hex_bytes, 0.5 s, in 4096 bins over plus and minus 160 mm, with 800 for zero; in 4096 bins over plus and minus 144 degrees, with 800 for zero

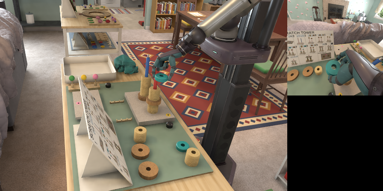R 118 474 974, -14 88 -45, -96 0 29, 35, tips 15 13 124, 15 81 125, 6 45 63, -10 43 56, -22 41 51. Base. Camera 773, 4 51 86, 100 -8 0

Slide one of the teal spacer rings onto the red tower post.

5CB9D24437D880084CC9F800800800800800800800800800800800800800800800800800800
